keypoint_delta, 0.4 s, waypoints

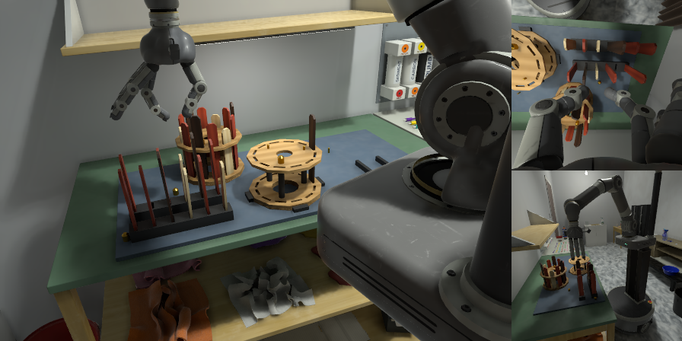R -196 246 793, -4 100 -3, -95 -5 -30, 26, tips 0 -26 175, 30 124 157, 0 24 178, -30 124 157. Base. Camera 521, -3 46 89, 100 6 0

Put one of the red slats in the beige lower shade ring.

R371538463499499502508501505t500500500i500500500m500500500r500501500
